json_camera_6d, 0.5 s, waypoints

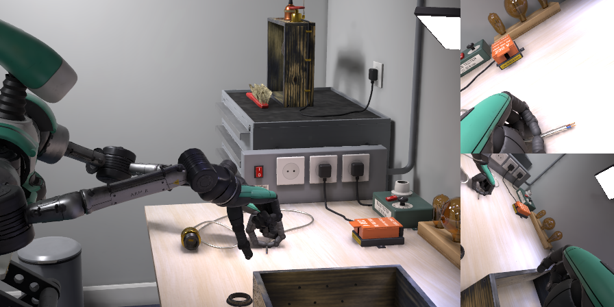R 57 160 1432, 32 90 29, 58 -43 70, 48, tips 15 4 125, 15 90 125, 7 43 74, -9 40 66, -21 39 59. L 95 243 1949, 4 100 7, -99 4 -12, 0, tips 18 -37 106, 19 -52 108, 6 -45 65, -10 -42 58, -22 -41 52. Camera 1455, 0 -97 -24
{"right": {"position": [0.057, 0.160, 1.432], "rotation": [-0.751, 0.061, 0.658, 0.576, -0.427, 0.697], "gripper": 0.048, "thumb": [0.015, 0.004, 0.125], "index": [0.015, 0.090, 0.125], "middle": [0.007, 0.043, 0.074], "ring": [-0.009, 0.040, 0.066], "little": [-0.021, 0.039, 0.059]}, "left": {"position": [0.095, 0.243, 1.949], "rotation": [0.119, 0.061, -0.991, -0.992, 0.043, -0.116], "gripper": 0.000, "thumb": [0.018, -0.037, 0.106], "index": [0.019, -0.052, 0.108], "middle": [0.006, -0.045, 0.065], "ring": [-0.010, -0.042, 0.058], "little": [-0.022, -0.041, 0.052]}}

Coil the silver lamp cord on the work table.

{"right": {"position": [0.057, 0.161, 1.432], "rotation": [-0.751, 0.060, 0.658, 0.576, -0.427, 0.697], "gripper": 0.048, "thumb": [0.015, 0.004, 0.125], "index": [0.015, 0.089, 0.125], "middle": [0.007, 0.043, 0.074], "ring": [-0.009, 0.041, 0.066], "little": [-0.021, 0.039, 0.059]}, "left": {"position": [0.094, 0.231, 1.946], "rotation": [0.119, 0.061, -0.991, -0.992, 0.040, -0.117], "gripper": 0.000, "thumb": [0.018, -0.041, 0.104], "index": [0.020, -0.047, 0.105], "middle": [0.006, -0.045, 0.065], "ring": [-0.010, -0.043, 0.057], "little": [-0.021, -0.040, 0.053]}}
